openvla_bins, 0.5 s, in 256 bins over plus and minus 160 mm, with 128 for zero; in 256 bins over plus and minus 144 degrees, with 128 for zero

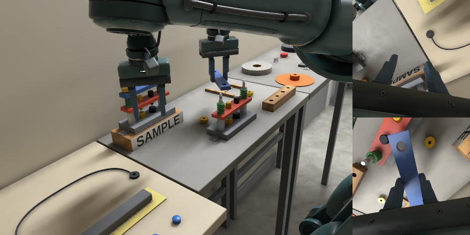R 134 -127 956, 7 89 44, -99 12 -8, 29. L -62 -14 715, 7 89 45, -100 9 -2, 51. Base. Camera 456, -7 -89 -45

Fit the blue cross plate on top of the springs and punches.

145 124 65 131 158 143 1 128 128 128 128 128 128 119 128 128 128
